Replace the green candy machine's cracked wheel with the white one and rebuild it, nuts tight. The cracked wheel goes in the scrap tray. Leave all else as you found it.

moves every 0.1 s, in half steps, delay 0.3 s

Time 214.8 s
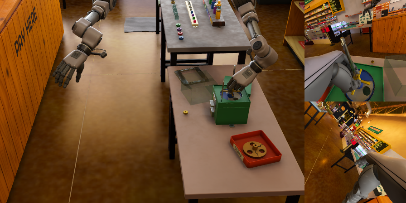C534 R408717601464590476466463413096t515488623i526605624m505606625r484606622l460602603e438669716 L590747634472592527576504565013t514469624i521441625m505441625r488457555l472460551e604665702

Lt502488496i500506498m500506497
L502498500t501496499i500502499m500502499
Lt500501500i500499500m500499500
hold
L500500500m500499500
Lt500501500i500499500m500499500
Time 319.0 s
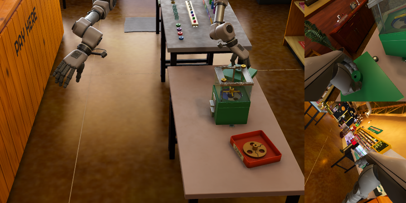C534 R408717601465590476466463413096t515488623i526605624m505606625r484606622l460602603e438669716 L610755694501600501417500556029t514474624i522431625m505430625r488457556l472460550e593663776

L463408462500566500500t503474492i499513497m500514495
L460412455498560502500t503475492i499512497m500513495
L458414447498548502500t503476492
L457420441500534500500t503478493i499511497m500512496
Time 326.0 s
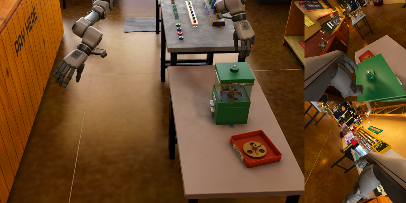C534 R409717601465590476466463413096t515488623i526605624m505606625r484606622l460602603e438669716 L598703643503600501462500593043t515483624i523425625m505425626r489460566l473462559e615664744

L533542533500462500500t500501500
L528550531500462502500t500501500m500499500
L526556526498462502500
L521564523498462502500
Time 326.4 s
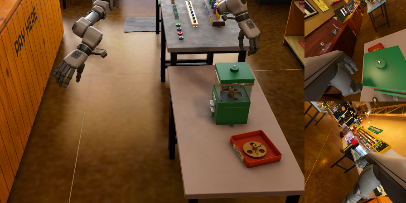C534 R408717601465590476466463413096t515488623i526605624m505606625r484606622l460602603e438669716 L605707651502600501440500580035t515478624i523428625m505428625r489460566l473462559e616661749

L519572523500464500500
L519586521500470500500
L519596519500480500500
L516606517500490500500
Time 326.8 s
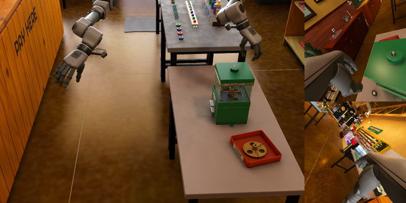C534 R408717601465590476466463413096t515488623i526605624m505606625r484606622l460602603e438669716 L611719657500600500420500560036t515479624i523427625m505427625r489460566l473462559e609665753

L512610514
L508608511498500500500
L507606509
L505604505
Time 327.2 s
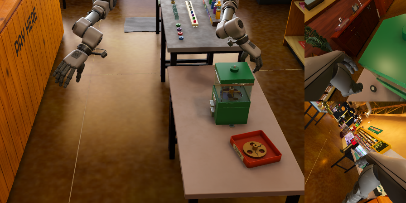C534 R408717601465590476466463413096t515488623i526605624m505606625r484606622l460602603e438669716 L615740662500600501411499546036t515479624i523427625m505427625r489460566l473462559e599671752

L504600503
L502578502
L500550502
L502526502
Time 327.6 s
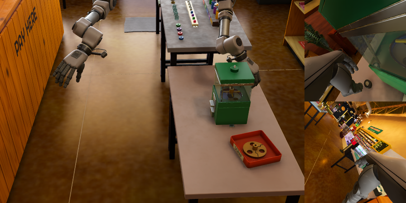C534 R408717601464590476466463413096t515488623i526605624m505606625r484606622l460602603e438669716 L617764663500600500411500546036t515479624i523427625m505427625r489460566l473462559e591676746

L502508500
hold
hold
hold
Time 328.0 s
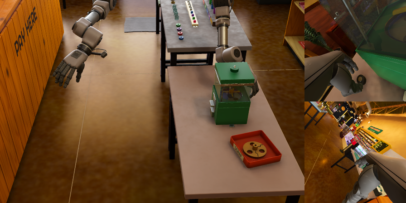C534 R408717601464590476466463413096t515488623i526605624m505606625r484606622l460602603e438669716 L617776664500600500411500546036t515479624i523427625m505427625r489460566l473462559e586678739

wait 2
L500510500
L502522500
L500528500
L500530500t500499500i500501500m500501500
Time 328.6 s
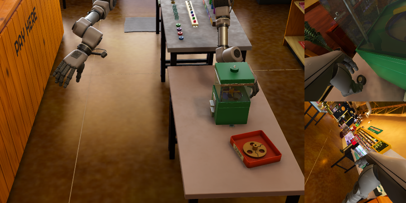C534 R408717601465590476466463413096t515488623i526605624m505606625r484606622l460602603e438669716 L617777664500600500411500546036t515479624i523427625m505427625r489460566l473462559e586678739

L500526500t500496500i500505500m500505500
L500516500
L500508502t500496500i500505500m500505500
Li500505500m500505500
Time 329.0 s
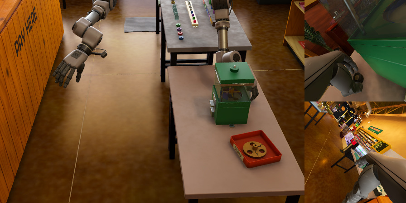C534 R408717601464590476466463413096t515488623i526605624m505606625r484606622l460602603e438669716 L617783664500600500411500546035t515478624i523428625m505428625r489460566l473462559e584679734

Lt500497500i500505500m500505500
Lt500502500i500505500m500499500
Lt500494499i500503499m500502499
Lt502479494i499508497m500509496r500500498l500500498
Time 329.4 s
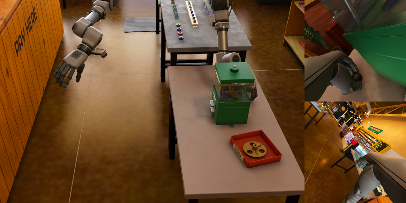C534 R408717601465590476466463413096t515488623i526605624m505606625r484606622l460602603e438669716 L617784664500600500411500546025t515475624i522434625m505434625r489460566l473462559e584679732

Lt503469489i499512495m500514494r500500497
Lt502477493i499511497m500511496r500500497l500500497
Lt502477492i499512496m500513495r500500497
Lt503476492r500500497l500500498
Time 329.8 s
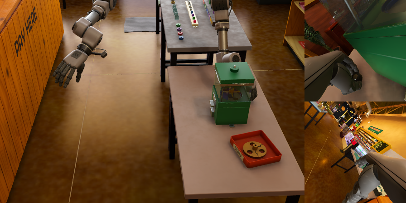C534 R408717601465590476466463413096t515488623i526605624m505606625r484606622l460602603e438669716 L617784664500600500411500546022t515473624i522436625m505435625r489460565l473462558e584679732

Lt503475492i499513496r500500497l500500498
Lr500499497l500500498
L500498498t503473491m500514495r500499497l500499498
L500486498t503473490i499514495m500514494l500499498
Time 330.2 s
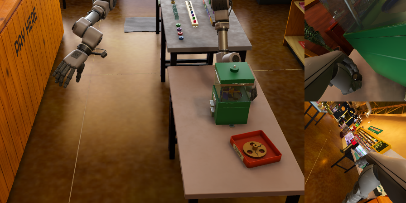C534 R408717601465590476466463413096t515488623i526605624m505606625r484606622l460602603e438669716 L617784664500600500411500546021t515473624i522436625m505435625r489460561l473462555e584679732

L500468500t503472490m500515494r500499498l500499498
L498440502500498498500
L491416503500494500500t504471489i499515495m500515493r500499499l500499499
L479402505500490500500t504469488m500516493
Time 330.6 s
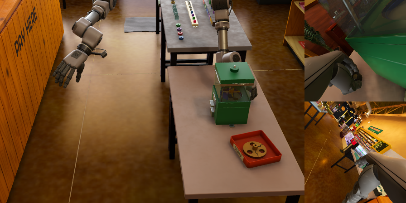C534 R408717601465590476466463413096t515488623i526605624m505606625r484606622l460602603e438669716 L617782663500600500411500546021t515472624i522436625m505435625r488459557l473461553e584679733

L470400510502488500500t504468487i499516494m500517492l500499499
L458402512502488500500
L450404512500486500500
L441408513500484500500
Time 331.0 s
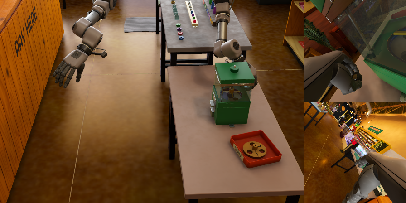C534 R408717601465590476466463413096t515488623i526605624m505606625r484606622l460602603e438669716 L614764664500600500409500541021t515472624i522437625m505436625r488457556l472460551e588677745

L435412512500484500500
L432414508500484500500
L431416501502484500500
L433418488502484500500
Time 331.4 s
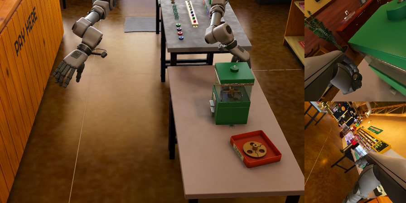C534 R408717601465590476466463413096t515488623i526605624m505606625r484606622l460602603e438669716 L603743667500600500405500531021t515472624i522437625m505436625r488457556l472460551e585675755

L437418474500484498500
L453424450500484498500
L473432429500484500500
L498446411500486500500
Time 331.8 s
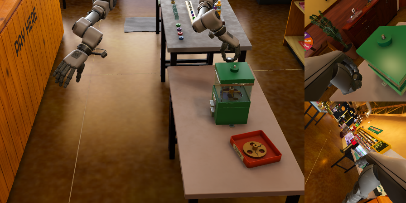C534 R408717601464590476466463413096t515488623i526605624m505606625r484606622l460602603e438669716 L587722666500600500402500518021t515472624i522437625m505436625r488457556l472460551e565679752

L515460401500488500500
L527476403502490500500
L532488414500492500500
L526500437500494500500
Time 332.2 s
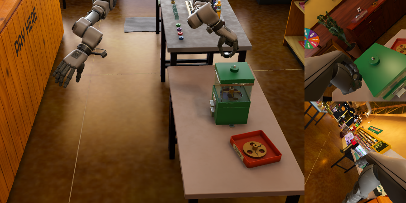C534 R408717601464590476466463413096t515488623i526605624m505606625r484606622l460602603e438669716 L584711651500600500400500508021t515472624i522437625m505436625r488457556l472460551e561681736

L513510466500496500500
L504510486
hold
hold
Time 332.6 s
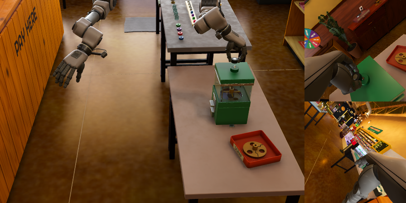C534 R408717601465590476466463413096t515488623i526605624m505606625r484606622l460602603e438669716 L590709634500600501400500503021t515472624i522437625m505436625r488457556l472460551e567680715

hold
hold
L502506500
L502510500502500498500
L502514500
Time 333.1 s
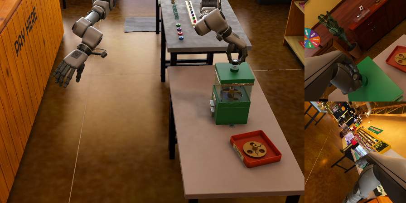C534 R408717601465590476466463413096t515488623i526605624m505606625r484606622l460602603e438669716 L590710633500600500400500502021t515472624i522437625m505436625r488457556l472460551e568679714

L500514500502500500500
L500514500
L500512500
hold
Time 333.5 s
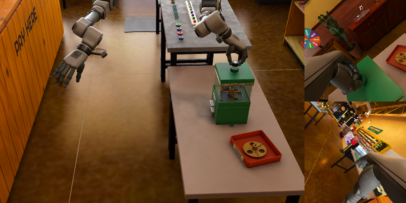C534 R408717601465590476466463413096t515488623i526605624m505606625r484606622l460602603e438669716 L590713633501600502400501502021t515472624i522437625m505436625r488457556l472460551e568679714

hold
hold
hold
hold
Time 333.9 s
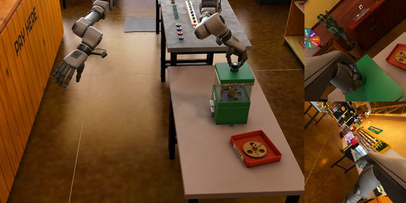C534 R408717601465590476466463413096t515488623i526605624m505606625r484606622l460602603e438669716 L590715633501600502400501502021t515472624i522437625m505436625r488457556l472460551e568679714

L500500500500510500500
L500500502500522502500
L500500502500536502500
L500502500500550500500
L500502500500570500500
L500502500500586500500
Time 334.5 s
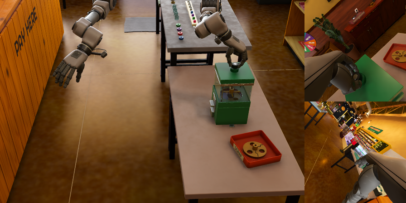C534 R408717601465590476466463413096t515488623i526605624m505606625r484606622l460602603e438669716 L590715633500600502402500518021t515472624i522437625m505436625r488457556l472460551e569680718

L500502500500590500500
L500502500500592502500
L500502500500592502500
L500502500500586500500t503475491i499512496m500513494
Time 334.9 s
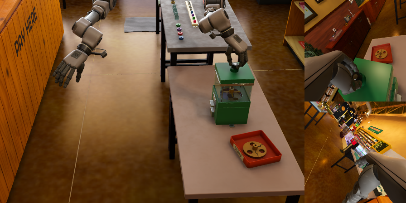C534 R408717601465590476466463413096t515488623i526605624m505606625r484606622l460602603e438669716 L590715633501600502422500563021t515472624i522437625m505436625r488457556l472460551e575680727

L500500500500562500500t501491498i500504499m500504499
L500500500500532502500t499500500i500499500m500499500
L500502500500514502500t499500500
Lt499500500i500499500m500499500
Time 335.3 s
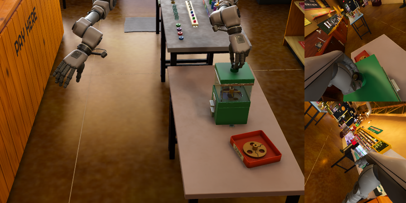C534 R408717601465590476466463413096t515488623i526605624m505606625r484606622l460602603e438669716 L590715634503600501475499597021t516473624i522437625m505436625r488457556l472460551e594676737

Lm500499500
Lt500502499i500497500m500497500
Lt500505499i501494500m500493500r500501503l500501502
Lt499507500i501492500m500493500r500502506l500501504
Lt499504500r500502506l500501505
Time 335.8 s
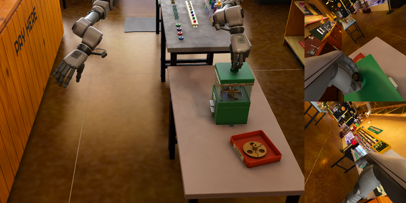C534 R408717601465590476466463413096t515488623i526605624m505606625r484606622l460602603e438669716 L590715634502600501485499599026t516475624i522435625m505434625r488457556l472460551e600673737

Lr500501505l500501505
L500498498t500499500r500500504l500501504
L503494492498500502500r500500503l500501503
L508490487497500504500
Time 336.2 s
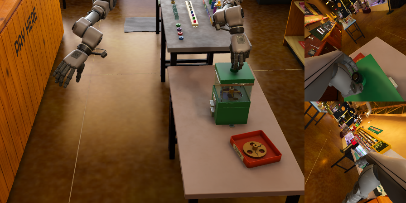C534 R408717601465590476466463413096t515488623i526605624m505606625r484606622l460602603e438669716 L590715634502600501485499599039t515481624i523427625m505427625r489459561l473461555e600673737

L521492485
L531496481
L527498470t500496500
L512498459t500494500
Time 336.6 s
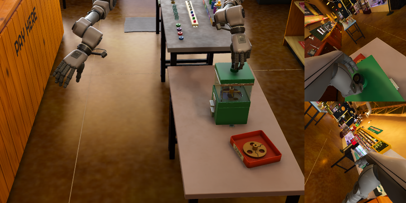C534 R408717601465590476466463413096t515488623i526605624m505606625r484606622l460602603e438669716 L590714632501600500485500599040t515481624i523426625m505427625r489460566l473462559e602672736

L488498460t501492500
L469498467t503491500
L457500487t505493500
L454500509t508497500
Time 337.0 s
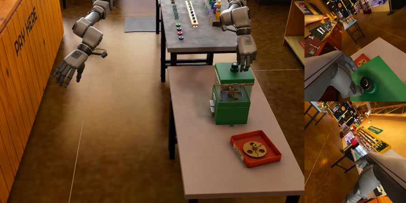C534 R408717601465590476466463413096t515488623i526605624m505606625r484606622l460602603e438669716 L595714626501600500485500599043t512485624i523426625m505427625r489460566l473462559e604671729

L469502530t505501500
L490502539t502503500
L510502538t499505500
L528500529t497505501
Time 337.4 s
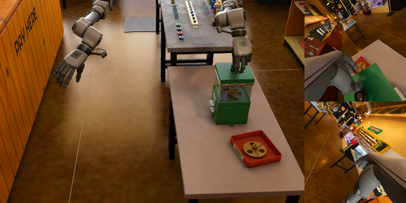C534 R408717601464590476466463413096t515488623i526605624m505606625r484606622l460602603e438669716 L588713623500600500485500599033t515474624i523426625m505427625r489460566l473462559e596675728

L541500512t495507501
L546500491t493504500
L533500471t494499499
L515498458t496495499
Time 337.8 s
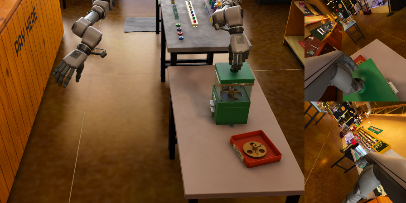C534 R408717601464590476466463413096t515488623i526605624m505606625r484606622l460602603e438669716 L588714631500600500485500599037t521479624i523426625m505427625r489460566l473462559e600673735

L490500460t499494500
L471500467t502493500
L459500488t505493500
L454500507t509496500
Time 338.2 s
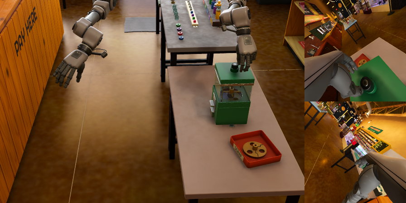C534 R408717601465590476466463413096t515488623i526605624m505606625r484606622l460602603e438669716 L595714627500600500485500599044t511486624i523426625m505427625r489460566l473462559e606670731

L465500529t508502501
L487502543t505505501
L512502540t502507501
L528502529t499506501
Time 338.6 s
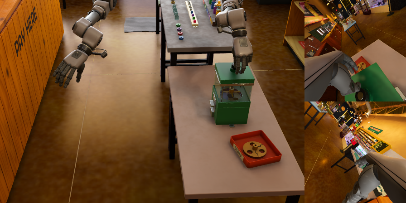C534 R408717601464590476466463413096t515488623i526605624m505606625r484606622l460602603e438669716 L588714623500600500485501599032t513474623i523426625m505427625r489460566l473462559e596675728

L541500510t496506501
L546500493t494504500
L533500471t493499500
L513500457t495495499
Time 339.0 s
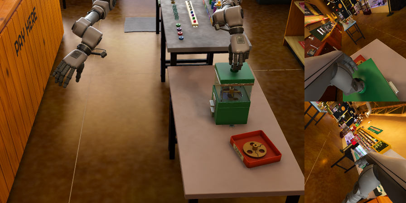C534 R408717601464590476466463413096t515488623i526605624m505606625r484606622l460602603e438669716 L589714631500600500485500599038t521479624i523426625m505427625r489460566l473462559e600673735

L488500458t498494499
L470498469t502492499
L457498487t505493500
L452500507t509496501
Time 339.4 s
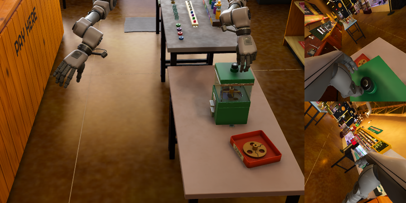C534 R408717601465590476466463413096t515488623i526605624m505606625r484606622l460602603e438669716 L595714627500600500485500599045t512487625i523426625m505427625r489460566l473462559e606671731

L465500529t508502501
L487502543t505504501
L512502540t501505501
L525502532t499506501
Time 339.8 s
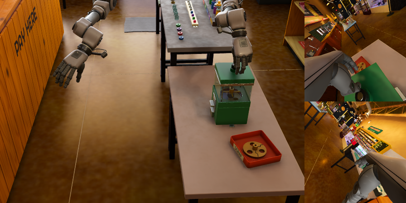C534 R408717601464590476466463413096t515488623i526605624m505606625r484606622l460602603e438669716 L588714623500600499485501599033t513474623i523426625m505427625r489460566l473462559e596675728

L520506525t496506501
L509510520t495504500
Lt496501500
L498502502t499499499
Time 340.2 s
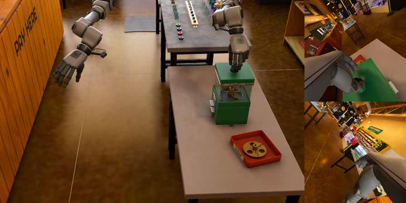C534 R408717601465590476466463413096t515488623i526605624m505606625r484606622l460602603e438669716 L589714632500600500485500599038t520480625i523426625m505427625r489460566l473462559e601673737

hold
Lt500499500
hold
hold
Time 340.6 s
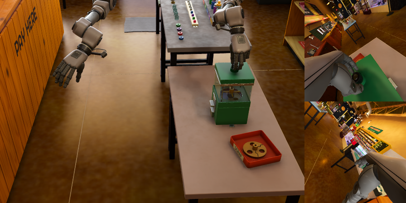C534 R408717601465590476466463413096t515488623i526605624m505606625r484606622l460602603e438669716 L590715634500600500485500599040t515481625i523426625m505427625r489460566l473462559e601673738

L500502500500466500500
L500502500500430500500
L496502499500416500500
L500500498500416500500
L503498496500416498500
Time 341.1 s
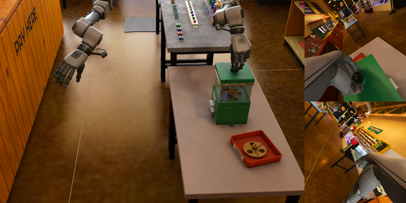C534 R409717601465590476466463413096t515488623i526605624m505606625r484606622l460602603e438669716 L590715634500600500475500597039t515480625i523426625m505427625r489460566l473462559e598674738

L500498498500420498500t500498500i500501500m500501500
L498500500500444498500t500495500i500504500m500504500
L498500500500468498500t500495500m500504500
L500500500t500495500i500504500m500504500
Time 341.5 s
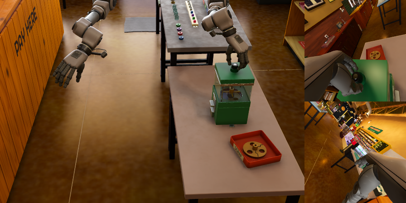C534 R408717601465590476466463413096t515488623i526605624m505606625r484606622l460602603e438669716 L590716634500600500423500564039t515480625i523426625m505427625r489460566l473462559e578680730

L500500498500496500500t500495500i500504500m500504500
Lt500495500i500504500m500504500
Lt500500499i500504500m500504500
Li500504500m500499500
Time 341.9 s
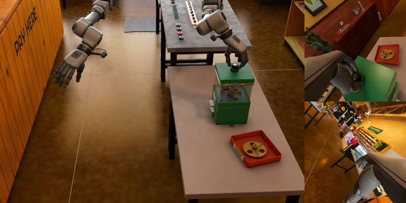C534 R408717601464590476466463413096t515488623i526605624m505606625r484606622l460602603e438669716 L590716633500600500408501540029t515475625i523430625m505431625r489460566l473462559e572681725

L500500500500506500500t500497500i500499500m500501500
L500500502502538500500t502481495i500506498m500508497r500500499l500500499
L500500502502574500500t503469489i499513495m500514494r500500497l500500497
L502500502500590500500t502473491i499513496m500513495
